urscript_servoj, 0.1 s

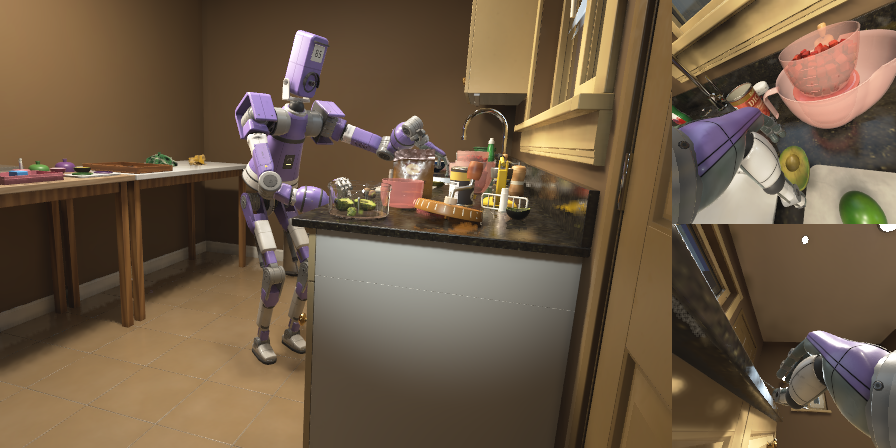R joints 60 8 -68 73 -87 -97 118, 584 -73 909, 93 -36 -9, -3 -32 95, 17, tips 15 31 125, 21 62 125, 4 63 125, -13 63 122. L joints 86 48 -41 91 29 -102 82, 607 379 969, 12 -6 -99, -46 -89 0, 87, tips 15 4 125, 24 -98 125, 6 -98 125, -10 -40 66. Torso joints 399. Base. Camera 1826 -1089 1099, -78 60 -19, 61 79 4
servoj([1.0429, 0.1464, -1.1941, 1.2757, -1.5195, -1.6900, 2.0662]) # right
rq_move(211) # right
set_thumb([0.015, 0.031, 0.125]) # right
set_index([0.021, 0.062, 0.125]) # right
set_middle([0.004, 0.063, 0.125]) # right
set_ring([-0.013, 0.063, 0.122]) # right
servoj([1.5051, 0.8372, -0.7102, 1.5828, 0.5075, -1.7862, 1.4338]) # left
rq_move(24) # left
set_thumb([0.015, 0.004, 0.125]) # left
set_index([0.024, -0.098, 0.125]) # left
set_middle([0.006, -0.098, 0.125]) # left
set_ring([-0.010, -0.040, 0.066]) # left
set_torso([0.399])
set_base([0.000, 0.000, 0.0000])

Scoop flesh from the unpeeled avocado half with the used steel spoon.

servoj([1.0614, 0.1321, -1.2063, 1.1764, -1.5606, -1.7046, 2.1885]) # right
rq_move(214) # right
set_thumb([0.015, 0.032, 0.124]) # right
set_index([0.021, 0.062, 0.126]) # right
set_middle([0.004, 0.062, 0.126]) # right
set_ring([-0.013, 0.062, 0.122]) # right
set_thumb([0.015, 0.005, 0.125]) # left
set_index([0.024, -0.097, 0.125]) # left
set_ring([-0.010, -0.040, 0.067]) # left
set_base([0.000, 0.000, 0.0001])
